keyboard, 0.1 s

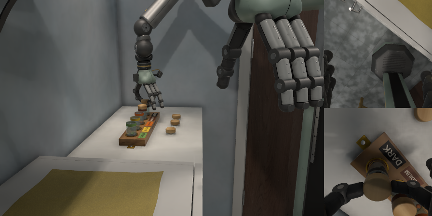R -76 283 1209, 0 100 0, 71 0 -71, 32, tips 0 -26 129, 23 78 145, 0 23 130, -23 79 144. L 128 70 391, 0 100 0, -41 0 91, 126, tips 0 76 145, 23 -74 147, 0 -74 147, -23 -74 147. Base. Camera 360, 0 25 97, 100 2 0

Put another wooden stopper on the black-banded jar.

R> f1 x14 thumb 0 -3 1 middle 0 4 2
